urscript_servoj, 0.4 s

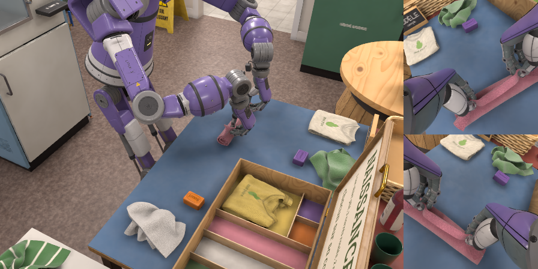R joints 57 26 -52 95 47 -91 49, 428 -61 853, -53 11 -84, 85 7 -52, 0, tips 15 42 123, 22 57 126, 4 56 125, -13 50 121. L joints 76 35 -79 95 63 -74 59, 430 72 853, -53 -12 -84, -85 8 52, 0, tips 16 -43 123, 22 -58 125, 4 -56 125, -12 -52 122. Torso joints 486. Base. Camera 765 -1006 1699, -33 67 -66, 89 45 0
servoj([0.9988, 0.4541, -0.9115, 1.6567, 0.8133, -1.5843, 0.8616]) # right
rq_move(255) # right
set_thumb([0.015, 0.042, 0.123]) # right
set_index([0.022, 0.057, 0.126]) # right
set_middle([0.004, 0.056, 0.125]) # right
set_ring([-0.013, 0.050, 0.121]) # right
servoj([1.3220, 0.6136, -1.3816, 1.6611, 1.0915, -1.2948, 1.0304]) # left
rq_move(255) # left
set_thumb([0.016, -0.043, 0.123]) # left
set_index([0.022, -0.058, 0.125]) # left
set_middle([0.004, -0.056, 0.125]) # left
set_ring([-0.012, -0.052, 0.122]) # left
set_torso([0.486])
set_base([0.000, 0.000, 0.0000])

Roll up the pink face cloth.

servoj([1.0039, 0.4479, -0.9115, 1.6389, 0.8164, -1.5828, 0.8548]) # right
set_thumb([0.017, 0.059, 0.116]) # right
set_index([0.020, 0.044, 0.121]) # right
set_middle([0.005, 0.050, 0.122]) # right
servoj([1.3228, 0.6095, -1.3807, 1.6485, 1.0959, -1.2944, 1.0224]) # left
set_thumb([0.017, -0.058, 0.116]) # left
set_index([0.020, -0.046, 0.121]) # left
set_middle([0.005, -0.052, 0.123]) # left
